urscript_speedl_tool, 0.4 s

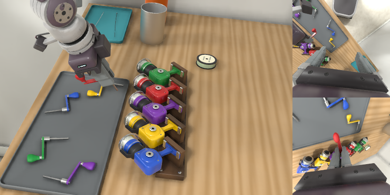R -51 483 731, 40 86 33, -4 -34 94, 9. L -156 352 865, 0 100 0, -53 0 85, 94. Camera 1483, 4 59 81, 100 -8 0

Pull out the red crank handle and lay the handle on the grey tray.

speedl(in_tool([0.102, -0.070, 0.050, -0.44, -0.41, -0.21]), a=5) # right
rq_move(255) # right
speedl(in_tool([0.000, 0.000, 0.000, 0.00, 0.00, 0.00]), a=5) # left
rq_move(0) # left
